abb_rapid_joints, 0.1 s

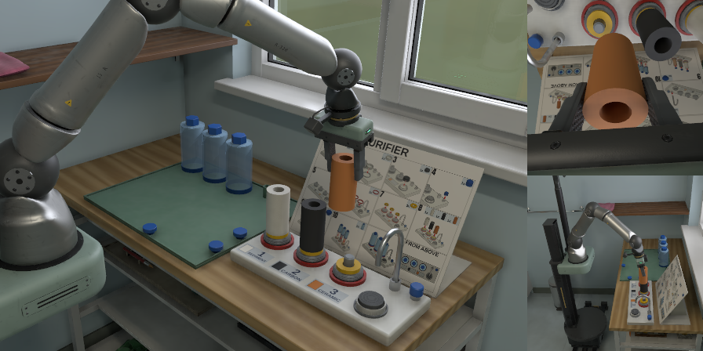R joints 34 34 0 85 9 52 -43, 563 -318 282, 20 2 -98, -6 100 0, 55. Torso joints 574. Base. Camera -341 -938 765, 66 62 -42, 69 -72 2
MoveAbsJ [33.9,33.6,0.0,85.1,9.2,52.3,-42.5], vmax, fine, tool0;
g_MoveTo 55.1;
Set_torso [574.0];
Set_base [0.0,0.0,0.0];

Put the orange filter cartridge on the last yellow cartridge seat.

MoveAbsJ [35.2,38.2,-0.2,84.9,10.0,47.2,-43.1], vmax, fine, tool0;
g_MoveTo 50.1;
Set_base [0.0,-0.1,0.0];
